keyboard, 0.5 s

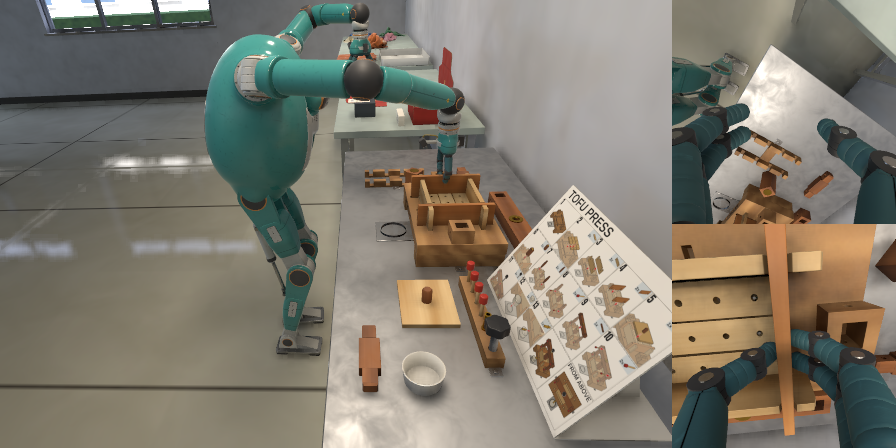R 307 538 1170, 3 100 6, 6 -6 100, 6, tips 0 -12 144, 12 11 146, -12 11 146. L 84 350 1750, 0 100 0, 88 0 48, 60, tips 0 39 146, 12 -38 147, -12 -38 147. Base. Camera 1418, -2 51 86, 100 5 0

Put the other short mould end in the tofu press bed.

R> f11 x6
